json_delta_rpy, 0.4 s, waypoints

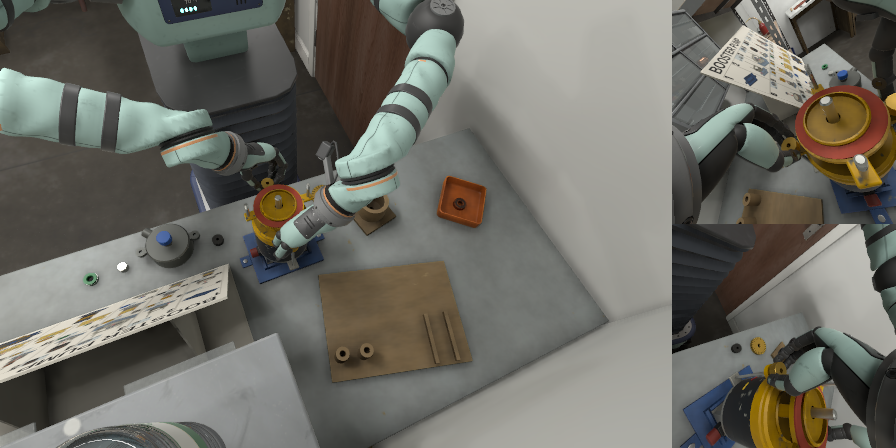R 425 -21 170, 18 6 -98, -30 95 0, 15, tips 13 26 104, 20 52 105, 5 54 105. L 554 -18 171, -18 -5 -98, -30 95 0, 15, tips 13 -25 104, 19 -53 105, 4 -53 104. Base. Camera 804 -100 760, -38 25 -89, 40 91 8

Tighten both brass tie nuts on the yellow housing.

{"right": {"position": {"x": 0.2, "y": 1.2, "z": -0.3}, "rotation": {"roll": 0.1, "pitch": 0.2, "yaw": -16.7}, "grip": 0.00, "thumb": {"thumb_x": 1.9, "thumb_y": 24.4, "thumb_z": -10.1}, "index": {"index_x": -1.7, "index_y": -13.8, "index_z": -5.1}, "middle": {"middle_x": 0.1, "middle_y": -12.5, "middle_z": -5.1}}, "left": {"position": {"x": 0.8, "y": -0.9, "z": 0.3}, "rotation": {"roll": 0.0, "pitch": 0.1, "yaw": -16.9}, "grip": 0.00, "thumb": {"thumb_x": 1.0, "thumb_y": -23.9, "thumb_z": -9.9}, "index": {"index_x": -1.5, "index_y": 13.5, "index_z": -4.7}, "middle": {"middle_x": 0.5, "middle_y": 11.6, "middle_z": -3.8}}}
